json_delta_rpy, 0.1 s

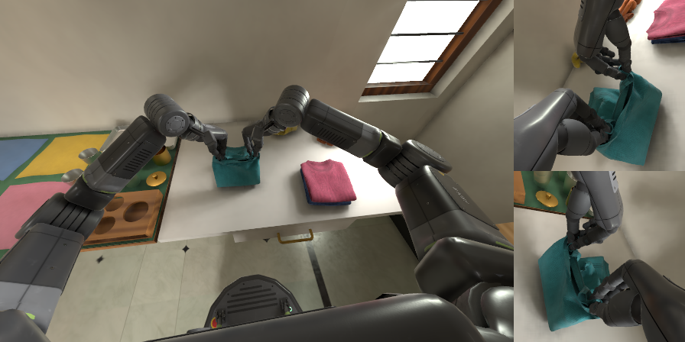R 504 -63 971, -2 -1 -100, 74 67 -3, 0, tips 16 43 125, 22 55 127, 4 52 126, -12 47 122, -28 49 109. L 505 53 970, -2 1 -100, -72 69 2, 0, tips 14 -45 124, 22 -51 126, 1 -51 126, -13 -47 122, -28 -49 109. Base. Head -8 48. Camera 91 -11 1377, 63 -9 -77, -14 -99 1

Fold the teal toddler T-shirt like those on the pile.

{"right": {"position": {"x": 9.2, "y": 0.4, "z": -1.3}, "rotation": {"roll": -0.3, "pitch": 0.6, "yaw": 0.2}}, "left": {"position": {"x": 9.4, "y": 1.1, "z": -0.6}, "rotation": {"roll": 0.5, "pitch": 0.5, "yaw": -0.1}}}
